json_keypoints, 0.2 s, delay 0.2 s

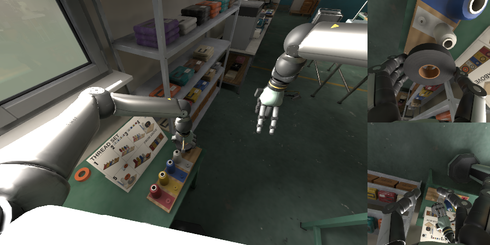R 607 -249 1221, 3 0 -100, -100 0 -3, 34, tips 0 -27 145, 23 103 129, 0 25 147, -23 102 130. L 564 79 980, 23 2 -97, -4 100 1, 98, tips 0 60 145, 23 -51 146, 0 -56 147, -23 -50 147. Base. Camera 135 12 1648, 65 11 -75, 16 -99 0
{"right": {"points": [603.4, -248.9, 1340.7, 633.5, -249.3, 1221.5, 579.9, -249.3, 1220.0], "thumb": [0.0, -26.7, 144.9], "index": [23.0, 103.0, 128.6], "middle": [0.0, 24.6, 146.6], "ring": [-23.0, 101.5, 130.2]}, "left": {"points": [537.2, 76.4, 1096.6, 561.8, 137.7, 980.2, 566.5, 19.4, 979.1], "thumb": [0.0, 59.7, 144.9], "index": [23.0, -50.8, 146.3], "middle": [0.0, -56.4, 147.1], "ring": [-23.0, -50.2, 146.6]}, "base": [0.0, 0.0, 0.000]}

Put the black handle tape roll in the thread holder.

{"right": {"points": [603.3, -249.0, 1341.0, 633.6, -249.3, 1221.9, 579.9, -249.4, 1220.3], "thumb": [0.0, -27.1, 144.6], "index": [23.0, 103.2, 128.2], "middle": [0.0, 25.0, 146.5], "ring": [-23.0, 102.9, 129.2]}, "left": {"points": [570.7, 52.3, 1065.2, 597.9, 105.6, 949.0, 600.3, 2.0, 948.2], "thumb": [0.0, 39.6, 145.9], "index": [23.0, -37.2, 146.3], "middle": [0.0, -48.5, 147.7], "ring": [-23.0, -39.1, 146.3]}, "base": [-0.1, 0.0, 0.000]}
